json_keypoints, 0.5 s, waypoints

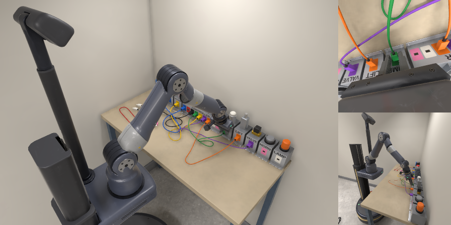R 644 -79 54, 42 2 -91, -6 100 0, 23. Base. Camera -222 -645 939, 52 61 -60, 75 -66 -3
{"arm": {"points": [592.9, -81.6, 162.6, 645.0, -100.6, 54.1, 642.5, -57.9, 53.9]}, "base": [0.0, 0.0, 0.000]}

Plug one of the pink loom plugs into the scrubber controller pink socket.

{"arm": {"points": [571.3, -54.0, 193.2, 619.6, -84.9, 84.6, 624.2, -33.3, 84.3]}}
